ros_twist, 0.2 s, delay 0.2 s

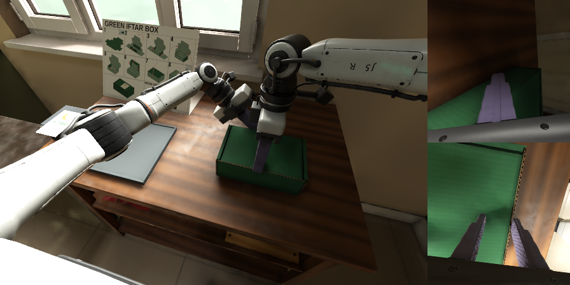R 473 -3 87, -8 0 -100, -100 0 8, 45. L 612 -6 52, 0 -76 -64, 0 -64 76, 0. Base. Head 17 47. Camera 146 23 480, 65 20 -73, 29 -96 0

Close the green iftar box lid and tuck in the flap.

right_twist: {linear: {x: 0.011, y: -0.053, z: 0.107}, angular: {x: -0.01, y: -0.16, z: 0.00}}
right_gripper: {position: 0.045}
left_twist: {linear: {x: 0.009, y: 0.091, z: 0.142}, angular: {x: 0.00, y: 0.00, z: 0.00}}
left_gripper: {position: 0.000}
cmd_vel: {linear: {x: 0.000, y: 0.000}, angular: {z: 0.00}}
head: {pan: 0.00, tilt: 0.00}
